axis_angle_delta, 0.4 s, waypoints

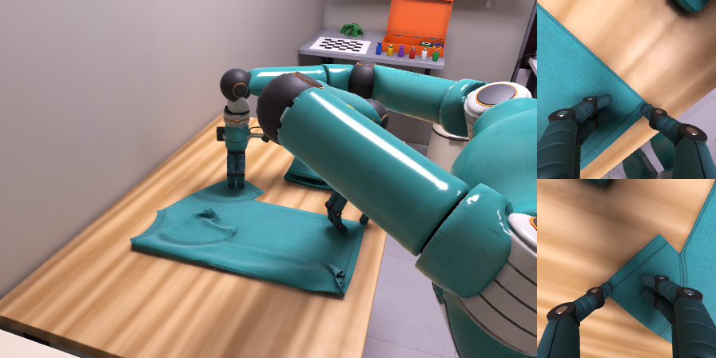R 619 -248 19, 1 0 -100, -38 93 -1, 36, tips 0 -27 145, 12 26 147, -12 26 147. L 319 -182 18, 1 -1 -100, -74 -67 0, 38, tips 0 28 145, 12 -27 146, -12 -27 146. Base. Camera 213 616 572, 30 -81 -50, -93 -36 2

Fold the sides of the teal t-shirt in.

right position: -0.2 0.4 -0.2; rotation: -0.99 0.03 0.17 0.1; gripper: 2.2; thumb: 0.0 0.7 0.0; index: 0.0 -0.8 0.0; middle: 0.0 -0.8 0.0
left position: 0.3 0.3 -0.2; rotation: -0.41 0.90 0.15 0.3; gripper: 2.3; thumb: 0.0 -0.8 0.0; index: 0.0 0.8 0.0; middle: 0.0 0.8 0.0
base: 0.0 0.0 0.0
